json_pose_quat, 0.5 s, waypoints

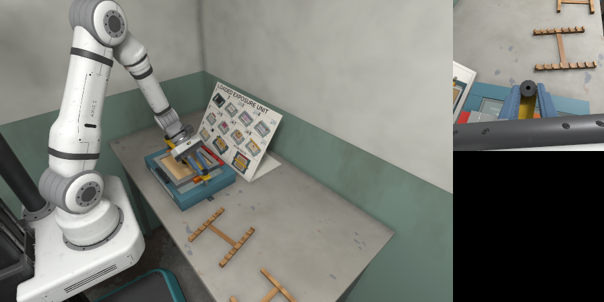R 437 42 128, 25 -66 -71, -93 -36 0, 25. Base. Camera 164 -589 735, 40 68 -61, 86 -52 -1
{"arm": {"position": [0.437, 0.042, 0.128], "rotation": [0.216, 0.763, -0.522, 0.314], "gripper": 0.025}, "base": [0.000, 0.000, 0.000]}

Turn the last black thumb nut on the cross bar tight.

{"arm": {"position": [0.437, 0.040, 0.127], "rotation": [0.202, 0.773, -0.527, 0.290], "gripper": 0.035}}
